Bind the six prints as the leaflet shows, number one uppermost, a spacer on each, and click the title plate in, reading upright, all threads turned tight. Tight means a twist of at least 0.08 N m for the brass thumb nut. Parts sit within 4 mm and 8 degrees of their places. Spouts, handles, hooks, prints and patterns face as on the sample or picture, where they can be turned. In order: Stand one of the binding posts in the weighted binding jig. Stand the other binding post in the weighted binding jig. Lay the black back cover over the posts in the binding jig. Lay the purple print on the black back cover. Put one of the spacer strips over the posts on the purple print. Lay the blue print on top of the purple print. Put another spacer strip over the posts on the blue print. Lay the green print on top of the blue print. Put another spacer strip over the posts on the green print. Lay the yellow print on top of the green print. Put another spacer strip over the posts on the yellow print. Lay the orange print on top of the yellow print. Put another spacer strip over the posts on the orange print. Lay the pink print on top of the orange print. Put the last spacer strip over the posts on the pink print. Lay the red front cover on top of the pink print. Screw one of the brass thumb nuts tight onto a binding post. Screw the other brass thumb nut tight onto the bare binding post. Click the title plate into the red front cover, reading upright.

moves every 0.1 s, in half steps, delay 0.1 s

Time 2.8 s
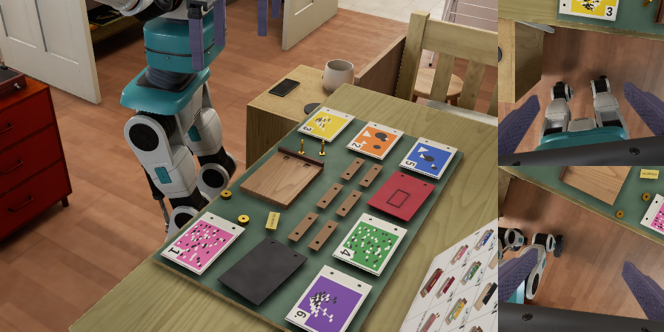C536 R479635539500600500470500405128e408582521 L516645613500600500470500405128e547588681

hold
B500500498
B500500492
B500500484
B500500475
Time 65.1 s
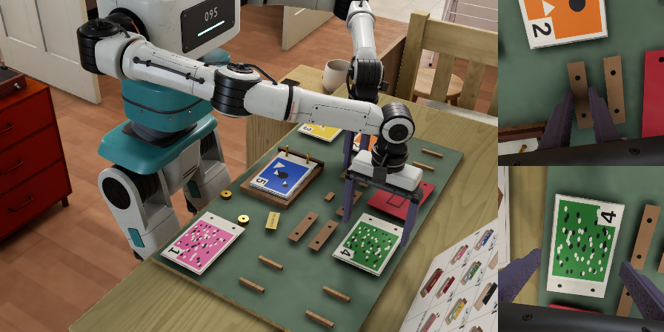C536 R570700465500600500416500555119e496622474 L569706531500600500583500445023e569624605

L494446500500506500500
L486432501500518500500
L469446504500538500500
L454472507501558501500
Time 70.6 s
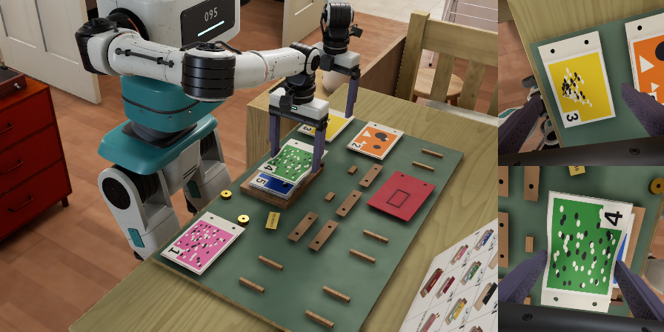C536 R529692518501600500417501555101e484606459 L559695586500600499580500439119e554618659

R481510524 L506528508
R492508512 L501514501
R499504504 L500506500500500500500
hold
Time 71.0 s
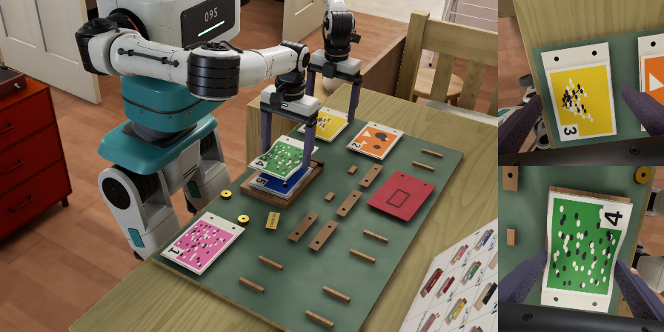C536 R525694523500600500417500555101e486607462 L561700588500600500583500445119e552619661

R500500500
hold
R500506500
R501512499
R501516499
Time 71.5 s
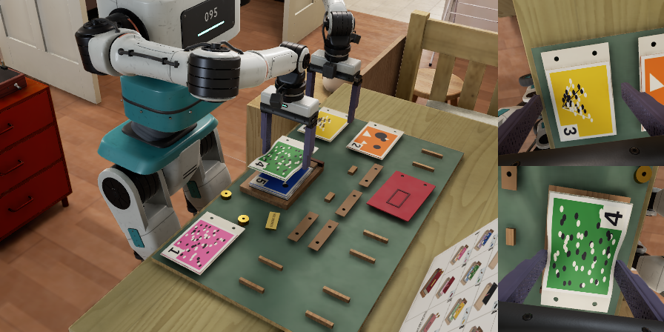C536 R525695523500600500417500555101e487608462 L561700588500600500583500445119e552619661

R500516500
R499514499
R499512499
R500512500
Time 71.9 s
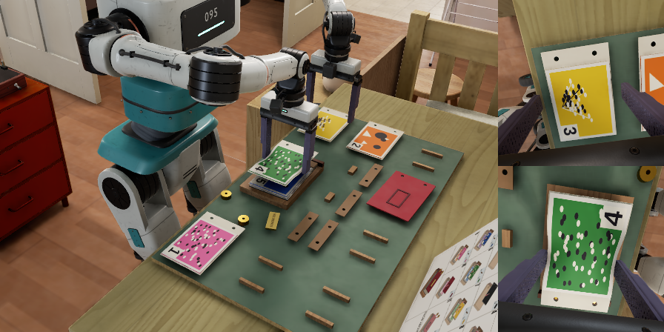C536 R525699523500600500417500555101e487609462 L561700588500600500583500445119e552619661

R500516500
R500516500
R500514500
R500510500
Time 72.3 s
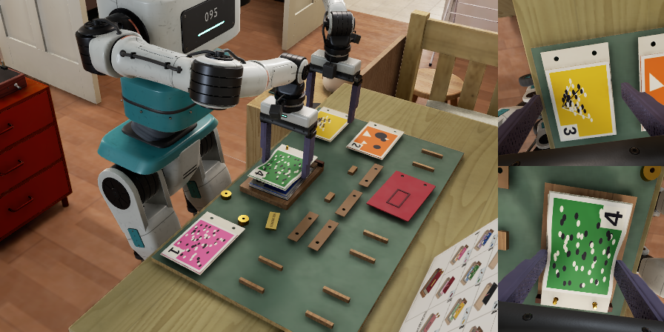C536 R525701523500600500417500555101e487611462 L561700588500600500583500445119e552619661

hold
hold
R500500500499500501516
hold
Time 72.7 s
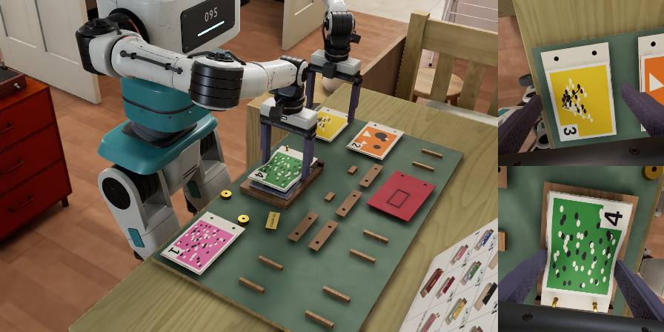C536 R525702523500600500417500555101e487612462 L561700588500600500583500445119e552619661

hold
hold
hold
R500488500
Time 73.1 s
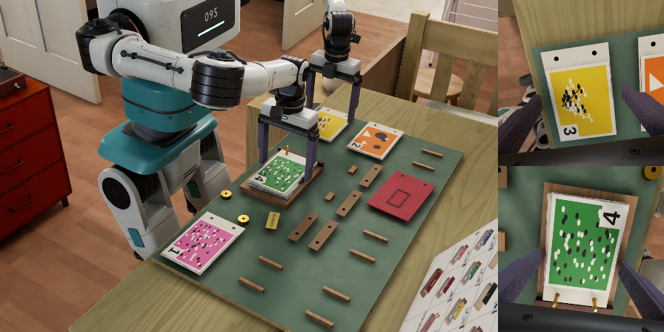C536 R525702523500600500417500555117e488611462 L561700588500600500583500445119e552619661

R500474500500500500460
R505460486501500499460
R513452468500500500460
R521460441
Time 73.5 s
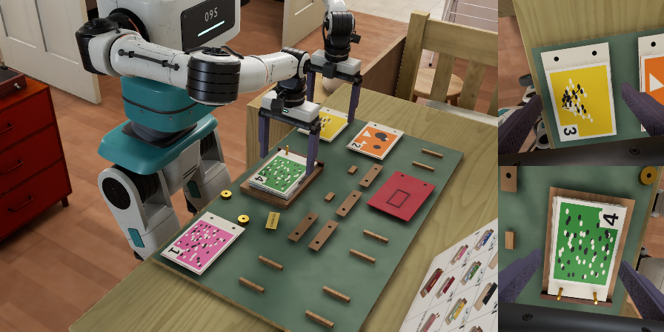C536 R527694519500600500417500555109e485607460 L561700588500600500583500445119e552619661

R530476416500500500460
R533490401500500500460
R533498398500500500461
R534500399
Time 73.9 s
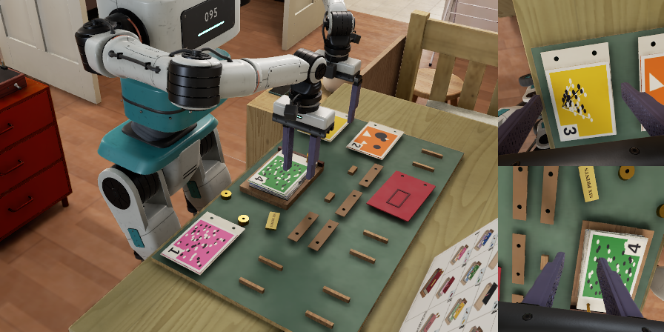C536 R533691499500600500417500555032e477607452 L561700588500600500583500445119e552619661

R536500398e479504481
R534504399e485506487
R533510403e490510491
R528526421
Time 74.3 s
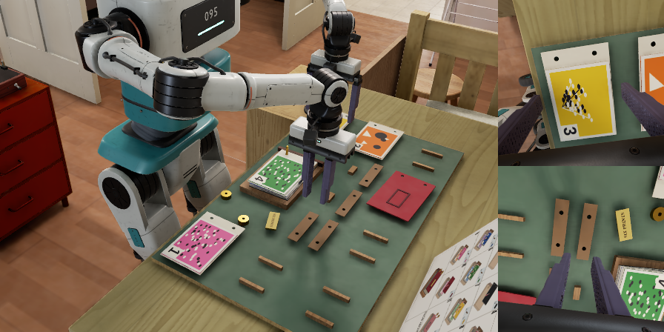C536 R541692477499600500416499555032e473609448 L561700588500600500583500445119e552619661

R520540442
R511540467
R505532488
R501518499
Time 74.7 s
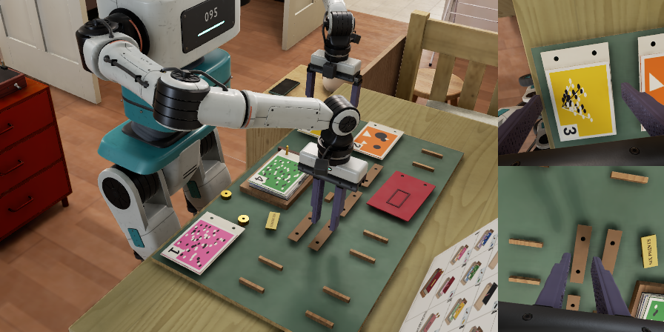C536 R543700468500600500416500555032e474614448 L561700588500600500583500445119e552619661

hold
hold
R501508501
R501518501
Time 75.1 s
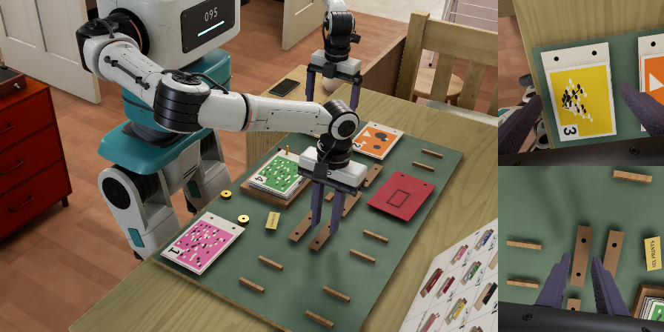C536 R543701468500600500417500555032e474615448 L561700588500600500583500445119e552619661

R500524503
R499524501
R500518500
R500510500500500500484
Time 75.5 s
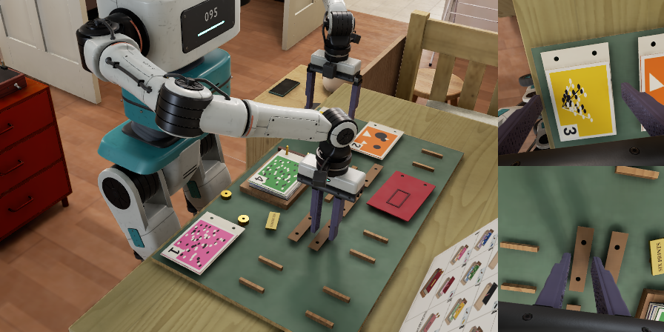C536 R543706469500600500417500555032e474617449 L561700588500600500583500445119e552619661

R500504500
R500502500
hold
hold
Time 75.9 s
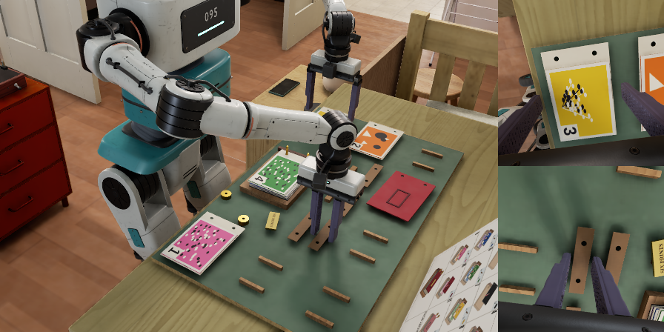C536 R543707469500600500416500555023e474617449 L561700588500600500583500445119e552619661

hold
R500498500
R500486500
R500472503500498500490
R498452511500492500500
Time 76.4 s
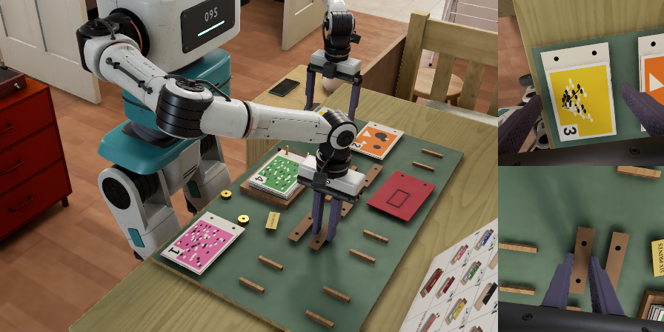C536 R543705469500600500416500555023e474616449 L561700588500600500583500445119e552619661

R494440527500482500500
R492446554500464500500
R489464578500446503500
R486480593500436503500
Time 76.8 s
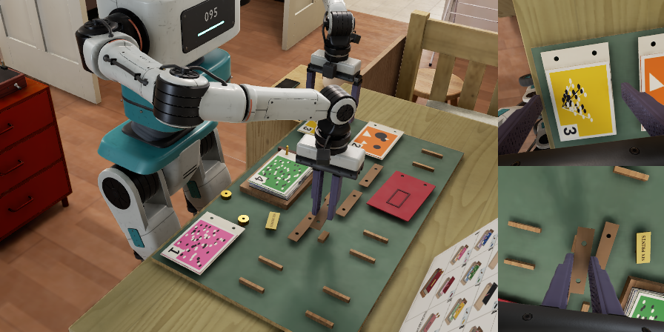C536 R542694478500600500407501536023e475610450 L561700588500600500583500445119e552619661

R484494599500434500500e527488524
R483500600500432500500
R485500600501432501500
R485500600501434501500 L500500500
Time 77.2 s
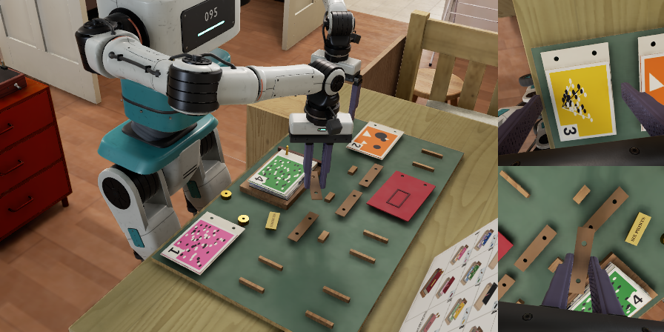C536 R539692497500600499400500492023e480609454 L561700588500600500583500445119e552619661

R485500600501434501500
R484500599503434500500
R484500596501434499500
R486502584500442500500
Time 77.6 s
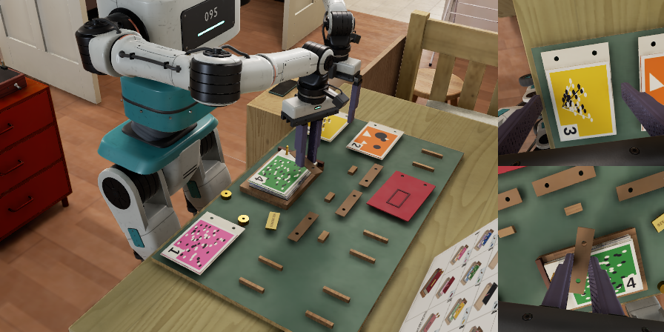C536 R536692521500600500421500439023e490610466 L561700588500600500583500445119e552619661

R489502569501454501500
R494504546501470501500
R496506526500482500500
R498504511
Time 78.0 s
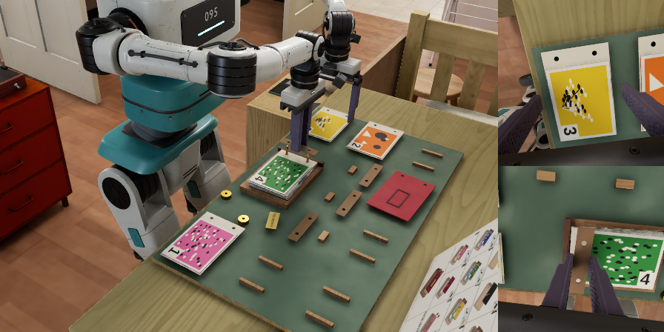C536 R534693535499600500444499417023e495611473 L561700588500600500583500445119e552619661

R499502504
hold
hold
R501504499
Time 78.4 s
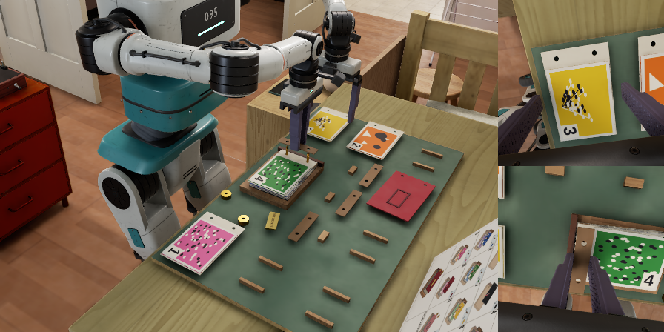C536 R533693536500600500445500416023e495611473 L561700588500600500583500445119e552619661

R500508497
R499508499 L499510499
R500508500 L499520499
R501510501 L500526500
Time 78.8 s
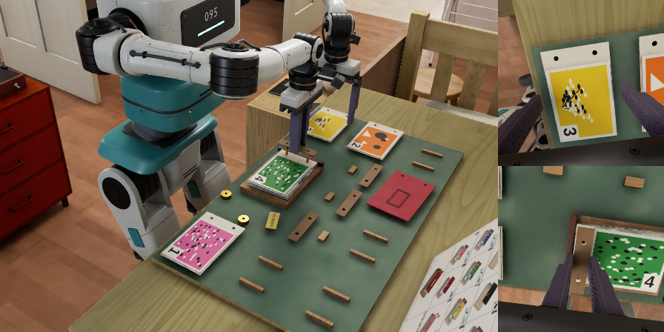C536 R533695535500600500445499417023e495612473 L560702588500600500583500445119e553620661

R500512500 L500528500
R500516500 L501522499
R500522500501498499500 L500512500500500500482
R500522500 L500504500
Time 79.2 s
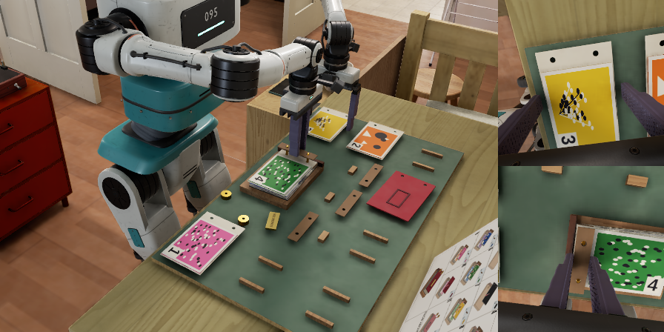C536 R534698535500600500446500416023e495614473 L561707587500600500583500445119e553621660

R500520500500500500500 L500502500
R500512500
hold
hold
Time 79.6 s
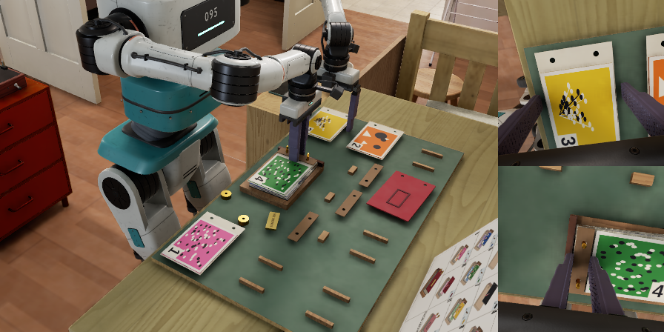C536 R533701535500600500446500416023e495615473 L561707587500600500583500445111e553621660

hold
hold
hold
R500500500500500500510
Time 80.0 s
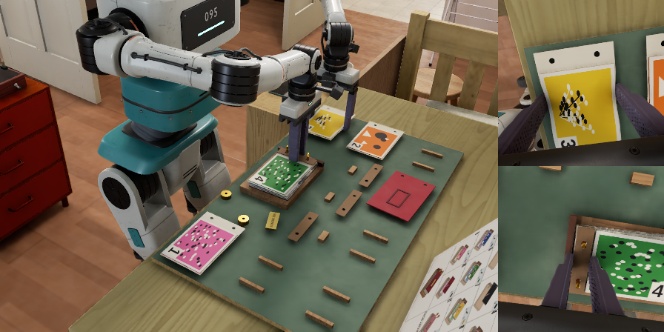C536 R533701535500600500446500416023e495615473 L561707587500600500583500445102e553621660

R500500500500500500508
hold
hold
R500492500
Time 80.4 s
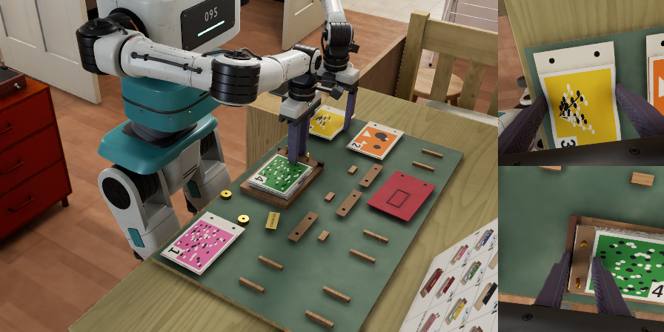C536 R533701535500600500446500416031e495615473 L561707587500600500583500445102e553621660

R500480500
R503468497500504500500
R508460491500512500500
R517464475500528500500
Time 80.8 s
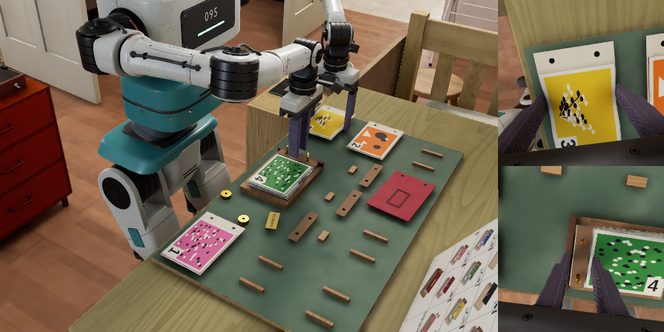C536 R534695534500600500442500418031e494612472 L561707588500600500583500445102e553621660

R530474457500550500500e489478485
R541486443500566500500 L500492500
R545496438500572500500 L500478500
R546500437500574500500 L495460493
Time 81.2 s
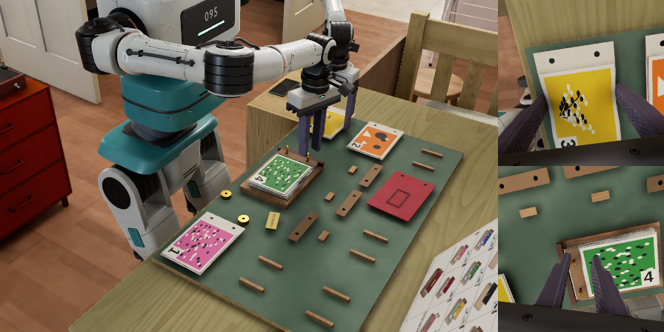C536 R542691523500600500412500453031e492609469 L561705587500600500583500445102e553621660

R548500435500574500500 L486442479
R546500437500574500500 L472440459
R546500437500574500500 L457456434e545484438
R546504437499572499500 L448476418
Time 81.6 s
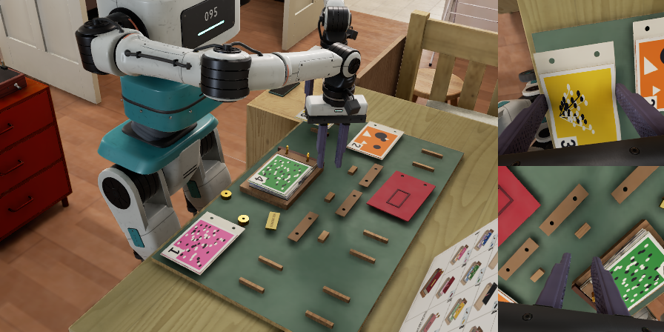C536 R553691509499600500400499508031e491610467 L555694579500600500583500445102e558618653

R545510438499570499500 L443490411
R537522447500560500500 L440500411
R528538463499544499500 L440502411
R517542478499526499500 L441500410
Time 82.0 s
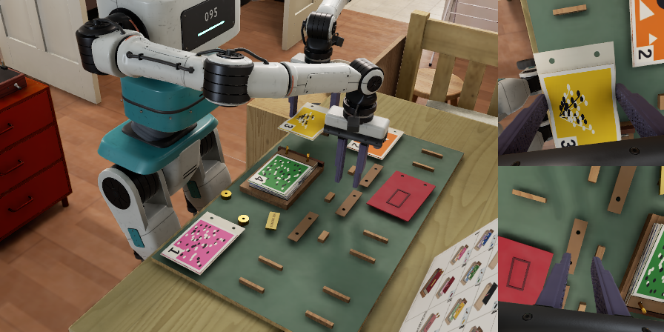C536 R560696497499600500414499551031e493614469 L542692559500600501583500445102e568618629

R508532491 L441500410e515500379
R501518499 L441500410e505498381
R500506500 L441500410
L445500415
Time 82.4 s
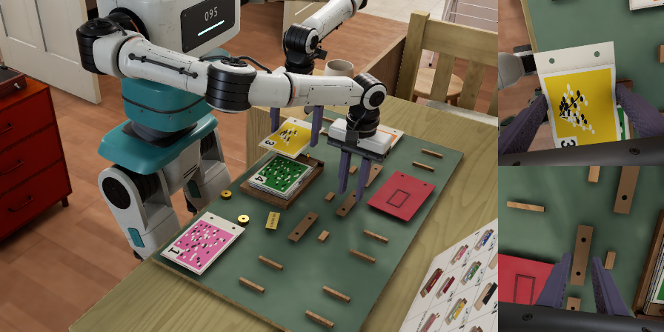C536 R561701496499600500416500555031e493617470 L528692539500600501583500445102e569619601

L452502427
L465504447
L480508468
L492510485
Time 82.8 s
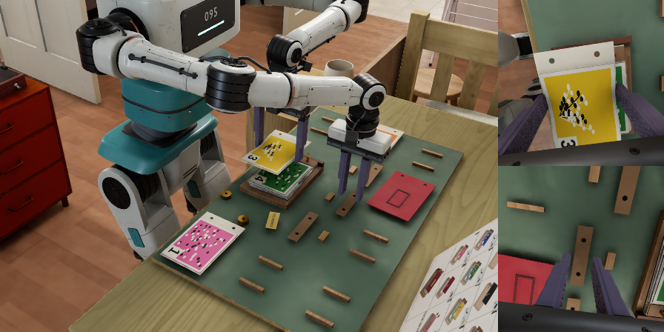C536 R561701496500600500416500555031e493617470 L521693528500600501583501445102e566620588

L497506494
hold
hold
hold
L514500494
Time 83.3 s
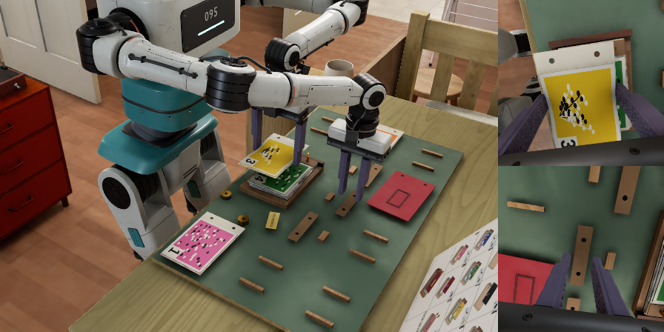C536 R561701496500600500416500555031e493617470 L520694526500600500583500445102e565621586

L523504486
L526508483
L522512488
L512512492499500499500
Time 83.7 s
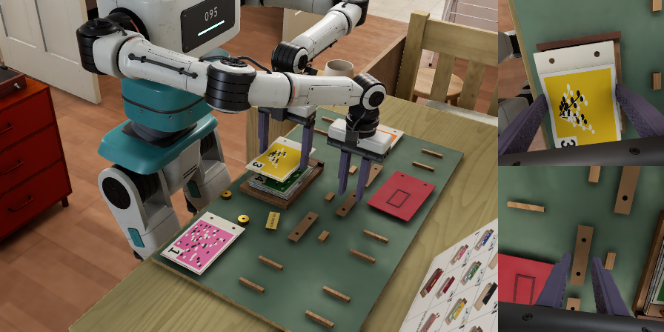C536 R561701496500600500416500555031e493617470 L525696523500600500583500445102e566622586

R500502500 L504510498
R500510500 L500508500
R500518500 L500510500
R500524500 L500512500
